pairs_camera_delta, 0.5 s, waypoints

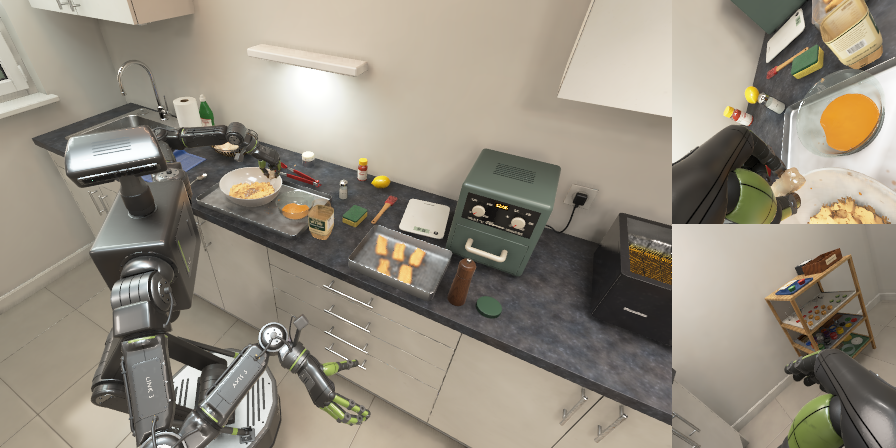R 51 368 817, 89 26 38, 14 63 -76, 96, tips 15 -12 123, 21 106 124, 4 106 126, -13 107 121, -27 101 104. L -257 -195 1457, 0 63 78, -100 2 -2, 3, tips 15 -33 125, 16 -60 125, 7 -43 73, -10 -41 64, -21 -40 58. Base. Camera 911, 1 -77 -63

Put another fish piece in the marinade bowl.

R: position x=+0 y=+1 z=-1 rotation rx=+0.0 ry=+0.1 rz=-0.1 thumb thumb_x=+0 thumb_y=-1 thumb_z=+0 index index_x=+0 index_y=+0 index_z=+0 middle middle_x=+0 middle_y=+0 middle_z=+0 ring ring_x=+0 ring_y=-1 ring_z=+0 little little_x=-1 little_y=+3 little_z=-2 | L: position x=+0 y=+0 z=-1 rotation rx=-0.3 ry=-0.1 rz=-0.5 grip=-3 thumb thumb_x=+0 thumb_y=-3 thumb_z=-1 index index_x=+1 index_y=+4 index_z=-1 middle middle_x=+0 middle_y=+0 middle_z=+0 ring ring_x=+0 ring_y=+0 ring_z=+0 little little_x=+0 little_y=+0 little_z=+0 | base forward=+58 left=-87 turn_left=-0.1
